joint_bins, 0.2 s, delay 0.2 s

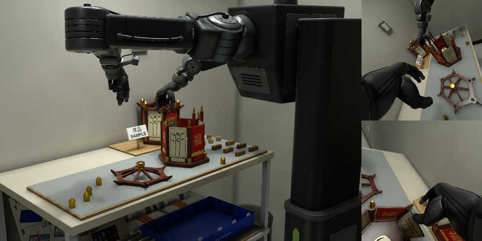R joints 86 20 -105 77 79 -37 30, 599 19 195, -8 10 -99, 80 60 -1, 15, tips 13 20 104, 12 59 105, 5 36 61, -8 34 55, -18 33 50. L joints 117 81 -123 122 91 -45 -1, 450 276 284, 0 -1 -100, -76 65 -1, 43, tips 12 -11 104, 20 -67 105, 6 -67 105, -8 -34 55, -18 -33 50. Torso joints 822. Base. Camera -704 883 507, 79 -57 -22, -58 -81 0

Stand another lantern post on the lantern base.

128 140 128 124 126 126 134 46 128 128 128 128 128 128 128 128 128 128 128 128 128 128 128 128 128 128 128 128 128 127 137 128 128 128 128 128 128 128 128 128 128 128 128 128 128 128 128 128 128 128
